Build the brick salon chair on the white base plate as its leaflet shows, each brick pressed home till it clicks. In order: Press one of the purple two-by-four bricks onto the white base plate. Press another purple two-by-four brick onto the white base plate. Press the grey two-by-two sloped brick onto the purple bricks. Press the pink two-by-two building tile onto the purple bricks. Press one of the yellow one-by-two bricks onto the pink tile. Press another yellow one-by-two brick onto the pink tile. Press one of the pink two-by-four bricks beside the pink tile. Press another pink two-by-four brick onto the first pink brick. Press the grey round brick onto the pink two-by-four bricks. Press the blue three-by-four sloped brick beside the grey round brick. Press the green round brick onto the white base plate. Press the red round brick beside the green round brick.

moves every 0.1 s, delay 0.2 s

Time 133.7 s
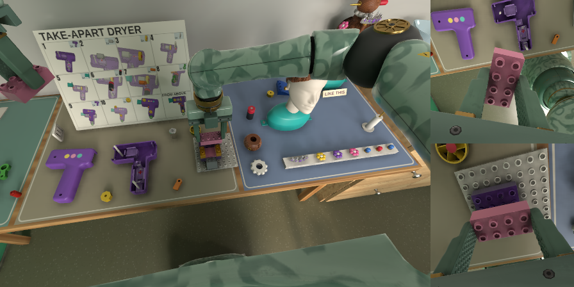C557 R498619331501600490599500515063e565545317 L429552311500600500596500471030e379512261 E491557

R495510506
R498512501
R500511498
R501507497
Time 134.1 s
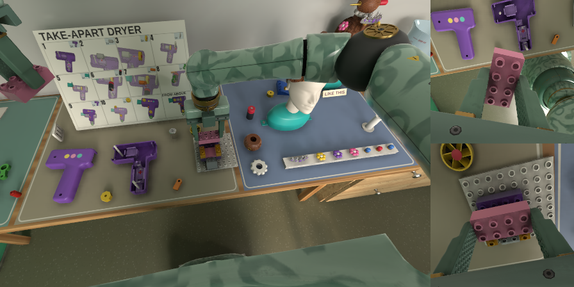C557 R496621334501599490599500515063e562547317 L429552311500600500596500471030e379512261 E491557

R500504498
hold
hold
R501499499
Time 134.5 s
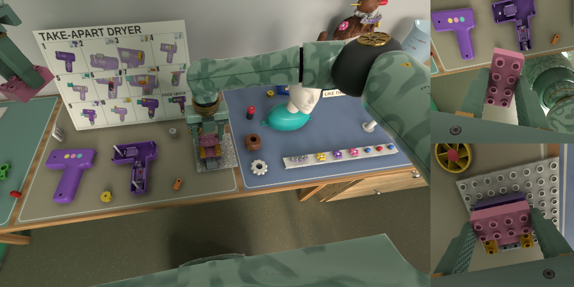C557 R496625333501600490599500515063e562549317 L429552311500600500596500471030e379512261 E491557

hold
hold
R500500500
R500501499500499501500
R500503499
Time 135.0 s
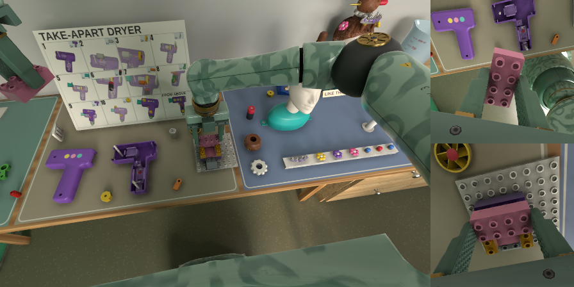C557 R496625333501600490599500515063e562549317 L429552311500600500596500471030e379512261 E491557

R501505499
R500507500
R500509500
R500513500
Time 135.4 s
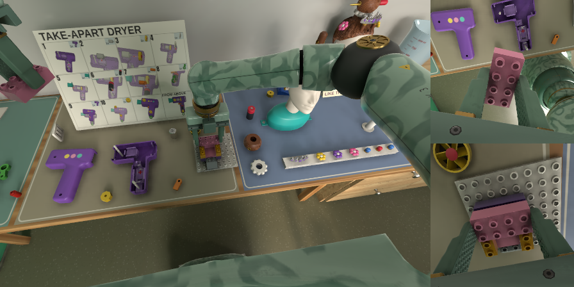C557 R496626333500600490599501516063e562550317 L429552311500600500596500471030e379512261 E491557

R500516499
R500514499
hold
R501506499
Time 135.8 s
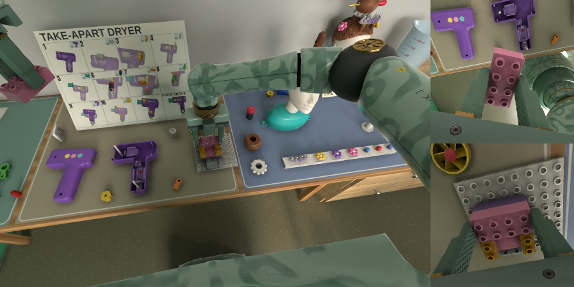C557 R496628334501600490599501516063e561551317 L429552311500600500596500471030e379513262 E491557

R500500499
R500499499
hold
hold
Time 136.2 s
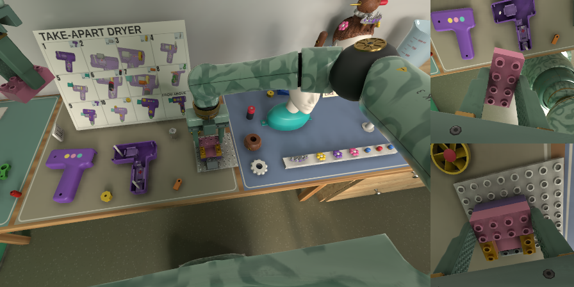C557 R496627333501600490599501516063e562551317 L429552311500600499596500471030e379512261 E491557

hold
R500499500500501500510
R500499500500500500508
R500499500500500500500
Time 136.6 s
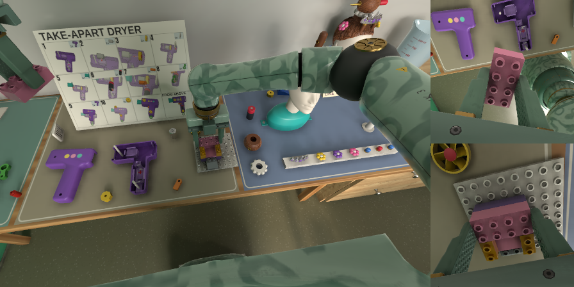C557 R496627333501600490599501516063e562551317 L429552311500600500596500471030e379512261 E491557

hold
R501498499
R501492499
R501484500
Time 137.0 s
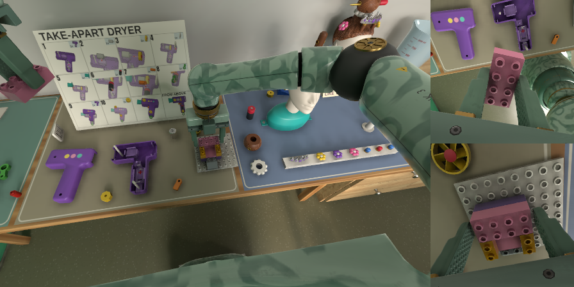C557 R496627333501600490599501516071e562551317 L429552311500600500596500471030e379512261 E491557

R502471500
R506461499 L501501500
R513455497501500500500 L506504501500502500500
R520453496502500500500 L512510503501506500500
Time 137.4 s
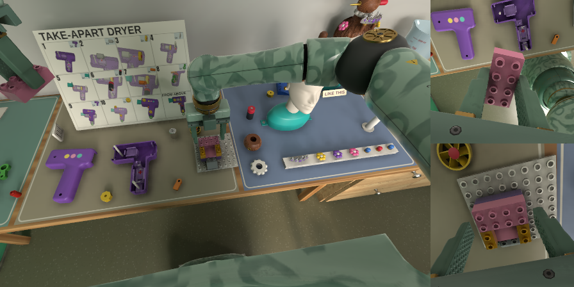C557 R497621333501600490599501516071e563546317 L429552311500600500596500471030e379512261 E491557

R524452496502500500500 L523519507501511500500
R525453495502500500500 L532527510500515500500
R525454495 L536532512500517500500
R525453495501500499500 L538534512500518500500
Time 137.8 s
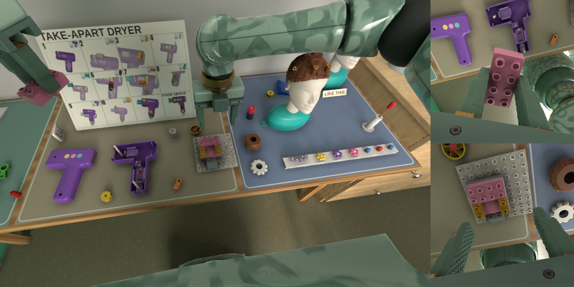C557 R504601332500600493599501516071e573533317 L434556313500600500593500463030e381515266 E491557

R525452495501500499500 L538533512501518500500
R525453495502500500500 L538533512501518499500
R525453495502500500500 L539534513500518499500
R525453496 L539534513500518500500
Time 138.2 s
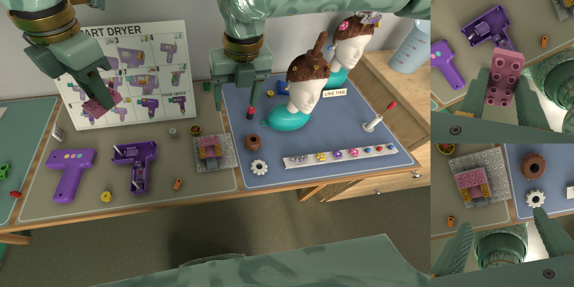C557 R515581329500600496599500516071e585520313 L450570318499600499580500440030e390523278 E491557

R525455496501500499500 L538534512501518500500
R523458496 L538534512501519500500
R517467496501500500500 L538534512501519500500
R511479497501500500500 L539534513501518499500
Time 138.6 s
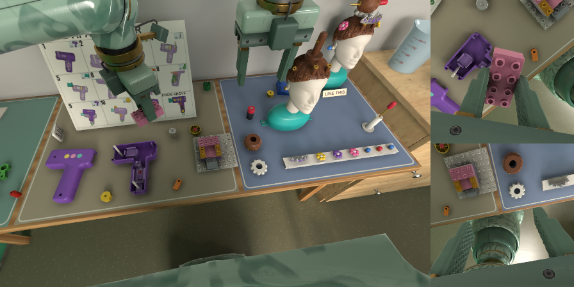C557 R525561327500600499599500516071e594508305 L467585323500600499561500421030e403534289 E491557

R505490499 L538534513501518499500
L537534513501518500500
L535534512501517500500
L532533510501515500500
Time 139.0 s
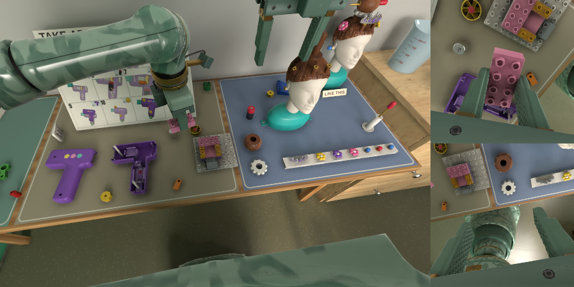C557 R530551326500600500599500516071e598503301 L483600328500600499538499407030e418546296 E491557

L520527506501510500500
L508519503501505500500
L501510501
hold
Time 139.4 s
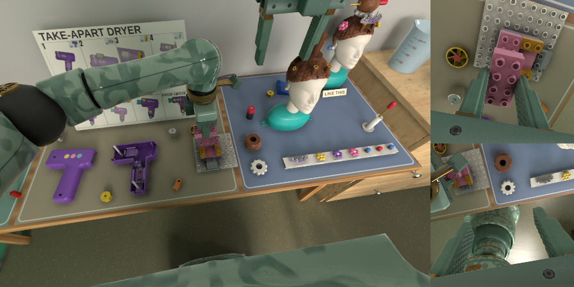C557 R530551326500600500599500516071e598503300 L496613332500600499518500402030e433556297 E491557

hold
hold
hold
hold
Le500504499
